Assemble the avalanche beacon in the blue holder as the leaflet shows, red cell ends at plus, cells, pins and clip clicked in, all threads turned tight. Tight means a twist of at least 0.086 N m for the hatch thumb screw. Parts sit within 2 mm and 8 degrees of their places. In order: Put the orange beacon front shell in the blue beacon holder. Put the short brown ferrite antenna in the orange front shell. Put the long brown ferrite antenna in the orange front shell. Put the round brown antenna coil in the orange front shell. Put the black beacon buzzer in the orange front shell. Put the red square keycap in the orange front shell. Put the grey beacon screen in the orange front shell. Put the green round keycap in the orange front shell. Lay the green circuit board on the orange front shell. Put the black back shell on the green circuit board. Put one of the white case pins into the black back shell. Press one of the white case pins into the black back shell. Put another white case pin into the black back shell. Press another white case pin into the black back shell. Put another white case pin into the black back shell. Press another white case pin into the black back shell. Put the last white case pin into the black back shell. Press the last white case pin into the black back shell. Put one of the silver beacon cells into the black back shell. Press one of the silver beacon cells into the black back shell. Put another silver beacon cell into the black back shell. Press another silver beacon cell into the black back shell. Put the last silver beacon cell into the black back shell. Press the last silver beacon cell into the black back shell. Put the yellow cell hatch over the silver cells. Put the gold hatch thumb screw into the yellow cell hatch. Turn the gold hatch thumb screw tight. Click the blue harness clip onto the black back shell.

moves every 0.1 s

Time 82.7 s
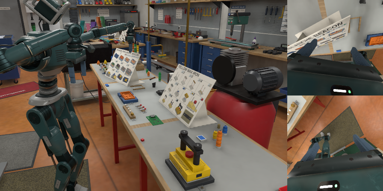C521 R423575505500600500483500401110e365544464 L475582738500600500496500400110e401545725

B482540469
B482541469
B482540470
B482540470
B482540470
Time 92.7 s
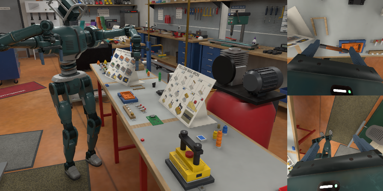C521 R362575592500600500435500424110e290544590 L486605673500600500509500400095e471542749

L476503442499487499500
L476506444500488500500
L478515447500489500500e489506448
L481526453499490500500e487510454
L484536462499492500500e487518461
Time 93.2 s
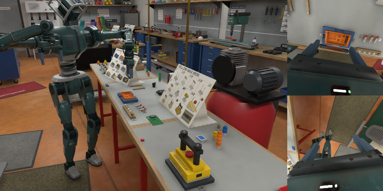C521 R362575591500600500435500424110e290544590 L474614644499600500530500405095e466545720

L488544471500494499500
L492549481500496499500
L495550488499498500500
L498544495499499500500
L500535499
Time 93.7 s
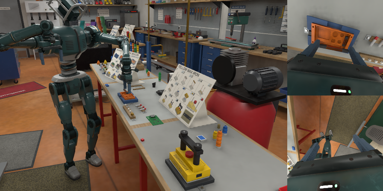C521 R362575591500600500435500424110e290544590 L470638636500600500536500407095e460560707

L501521500
L501510500
L500503500
L500501501
hold
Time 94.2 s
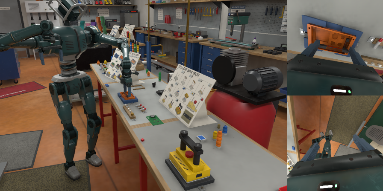C521 R362575592500600500435500424110e290544590 L470643636500600500536500407095e459563706

hold
hold
hold
hold
L496500502499500499500
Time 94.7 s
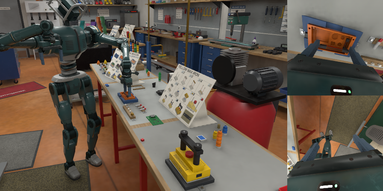C521 R362575591500600500435500424110e290544590 L470643636500600499536500407095e459563706

L492501504498501499500
L490502506497501499500
L490502506496501499500
L493501503
L497502501
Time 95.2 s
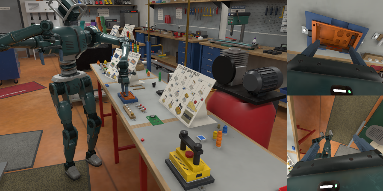C521 R362575592500600500435500424110e290544590 L465644638502600495534494406095e462562712

L499505500
L500508500
L500508500
L500507500
L500504500
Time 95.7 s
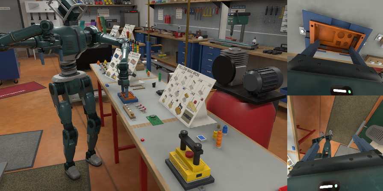C521 R362575592500600500435500424110e290544590 L465647639502600495534495406095e462564711

hold
hold
L500500500500501500510
L500500500500500500504
L500500500500500500500
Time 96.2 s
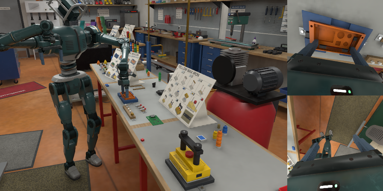C521 R362575592500600500435500424110e290544590 L466647639502600495534495406100e462564711

hold
hold
hold
hold
hold
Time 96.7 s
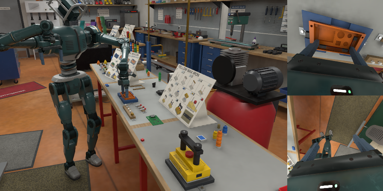C521 R362575592500600500435500424110e290544590 L465647638502600495534495406099e462564711

L500492500
L500481500
L501467500
L501455501500502500460
L501447503500505500460
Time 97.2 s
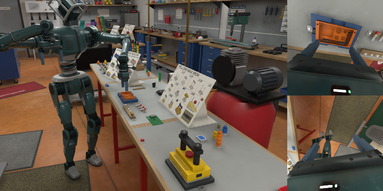C521 R362575591500600500435500424110e290544590 L466631639502600495532494405093e464556714

L502443505501507500460
L503442507501510500460
L504442510501514500460
L506443515501520499460
L507446519501527499465e503474522
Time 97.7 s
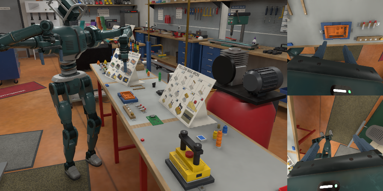C521 R362575591500600500435500424110e290544590 L468599645502600495503495400048e466541722

L509450525501535499500e503476525
L510456530502542499500
L511468533502545499500
L511478534502547500500
L511487534502547500500
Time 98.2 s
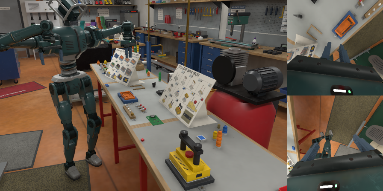C521 R362575592500600500435500424110e290544590 L473580662501600496429498429026e469533738

L511492534501547499500
L512497534501547499500
L511500534502547500500
L511501534502548500500
L511500534501547500500e498504530
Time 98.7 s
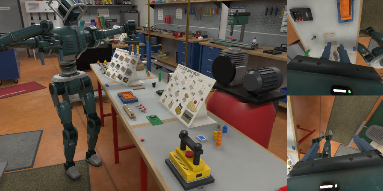C521 R362575591500600500435500424110e290544590 L480579681501600498401501511026e470537755

L511500534501547500500
L511499534501548500500
L511500534501547500500
L511500534501547500500
L510500532501544501500
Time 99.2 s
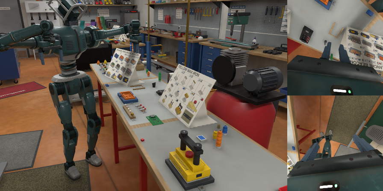C521 R362575592500600500435500424110e290544590 L486579700500600499447501585026e468540771

L509500529502540501500
L507500520501529500500
L504500512500518500500
L502500506501509500500
hold
